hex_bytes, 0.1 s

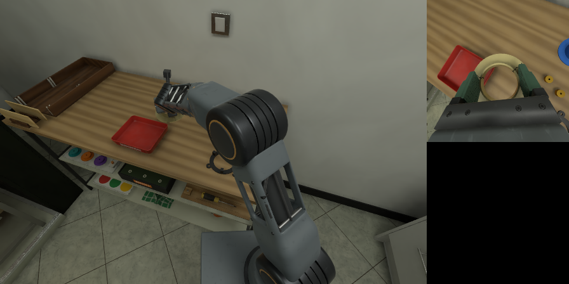R -174 479 587, -23 70 68, 94 -1 33, 73. Base. Head -2 50. Camera 661, 0 77 64, 100 0 0

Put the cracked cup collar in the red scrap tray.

7EB7138AC8538067CD5BA800800800800800
